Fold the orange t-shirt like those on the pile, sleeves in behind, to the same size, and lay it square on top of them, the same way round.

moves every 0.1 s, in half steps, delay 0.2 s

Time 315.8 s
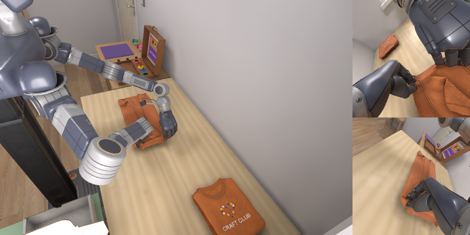C542 R459694415500600500468500595000t514538626i522551626m504554626r487548622l472549610e455606325 L493694426499600500468500595001t515467624i521451625m504451626r487453622l472451609e420639489

R502498488 L502498488
hold
hold
hold
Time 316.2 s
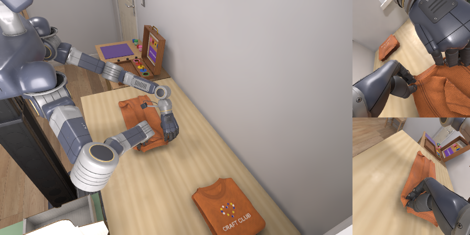C542 R460694411500600500468500595000t514538626i522551626m504554626r487548622l472549610e452607323 L494694423499600500468500595001t515467624i521451625m504451626r487453622l472451609e421638486

hold
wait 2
R494482511498500498500 L492480511498500498500
R489464522496500499500e525462519 L487462524496500499500e493498537
R486454530493498497500e530450528 L487454532496500499500e491494546
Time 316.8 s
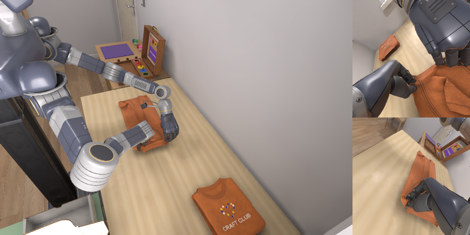C542 R460693412500600499468501595000t514538626i522551626m504554626r487548622l472549610e453605323 L494693424500600499467501595001t515467624i521451625m504451626r487453622l472451609e421638488

R485450535493498497500e531450532 L485450537493498497500
R482448539493498497500e532448538 L482448541493498497500
R480446541493498497500e534442550 L478448544494498499500
R479446548492498497500e534448554 L477446550492498499500
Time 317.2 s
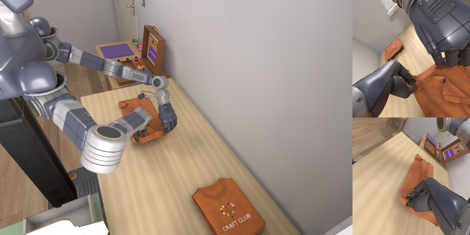C542 R457682420502600494467506594000t514538626i522551626m504554626r487548622l472549610e460593331 L491682432502600495466506594001t515467624i521451625m504451626r487453622l472451609e417639499

R476448554492500497500e532478550 L476448556492500497500
R473450561492500497500e532500552 L475448560490500498500
R471450563490498498500e536492563 L471448565489498496500
R468450569489498496500e538494579 L468450571489498496500
